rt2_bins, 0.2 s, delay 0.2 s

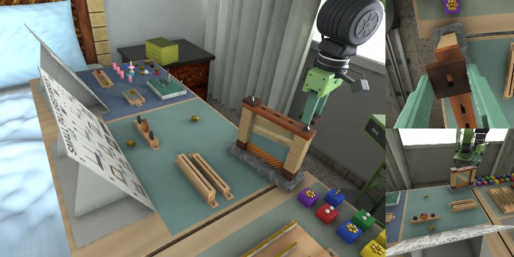R 613 159 235, 0 0 -100, 77 64 0, 40. Base. Camera 957 686 585, -6 -80 -59, -100 4 4

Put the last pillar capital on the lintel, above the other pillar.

0 128 128 124 128 128 128 178 128 128 128
